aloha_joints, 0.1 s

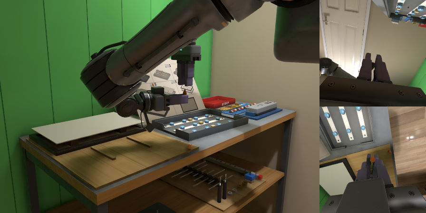R joints 116 16 -118 102 -65 20 -91, 469 -68 213, 0 0 -100, -100 8 0, 24. L joints 52 20 -66 63 -59 53 17, 472 -62 155, -34 -94 0, 94 -34 0, 12. Torso joints 602. Base. Camera -152 641 342, 71 -67 -22, -69 -73 0
[0.914, 0.350, -1.150, 1.105, -1.027, 0.925, 0.300, 0.13, 2.023, 0.280, -2.060, 1.778, -1.137, 0.351, -1.589, 0.26, 0.602, 0.000, 0.000, 0.000]

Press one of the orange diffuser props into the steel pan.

[0.917, 0.347, -1.154, 1.100, -1.030, 0.929, 0.300, 0.00, 2.023, 0.280, -2.060, 1.780, -1.137, 0.351, -1.588, 0.26, 0.602, 0.000, 0.000, 0.000]
